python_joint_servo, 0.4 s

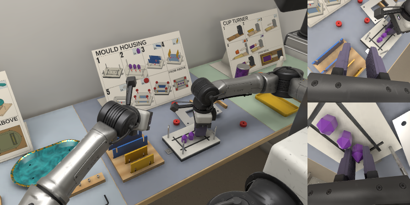R joints 75 25 -83 107 -102 95 21, 462 -50 45, -1 0 -100, 86 -51 0, 18. L joints 69 65 -64 130 -103 47 14, 477 180 194, 50 -65 -57, -79 -61 0, 33. Torso joints 226. Base. Camera -74 454 693, 70 -40 -59, -50 -86 -1
right.servo_j([1.313, 0.438, -1.440, 1.875, -1.784, 1.659, 0.372])
right.gripper.move(0.018)
left.servo_j([1.213, 1.136, -1.111, 2.267, -1.803, 0.826, 0.247])
left.gripper.move(0.033)
torso.move(0.226)
base.move(0.000, 0.000, 0.000)

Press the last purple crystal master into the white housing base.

right.servo_j([1.309, 0.437, -1.443, 1.874, -1.793, 1.654, 0.373])
right.gripper.move(0.000)
left.servo_j([1.212, 1.137, -1.111, 2.265, -1.800, 0.825, 0.243])
